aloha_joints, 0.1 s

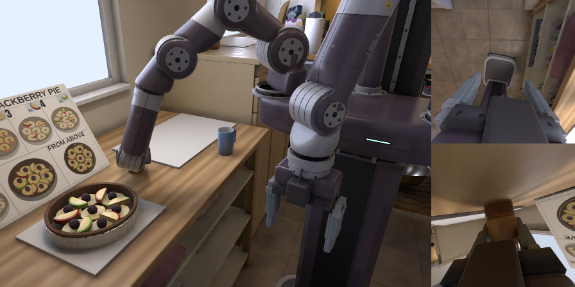R joints 42 55 62 44 98 -66 161, 212 -596 51, -59 -68 -43, 75 -66 3, 53. L joints -33 19 40 98 0 23 33, 350 2 143, 0 0 -100, 0 -100 0, 94. Torso joints 779. Base. Camera 781 128 502, -74 -53 -42, -58 81 0
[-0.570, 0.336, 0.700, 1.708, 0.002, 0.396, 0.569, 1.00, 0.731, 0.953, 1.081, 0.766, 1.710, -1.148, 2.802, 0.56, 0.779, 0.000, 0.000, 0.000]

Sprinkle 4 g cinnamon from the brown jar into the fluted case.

[-0.571, 0.335, 0.700, 1.709, 0.002, 0.396, 0.569, 1.00, 0.729, 0.936, 1.087, 0.776, 1.711, -1.149, 2.801, 0.45, 0.779, 0.000, 0.000, 0.000]
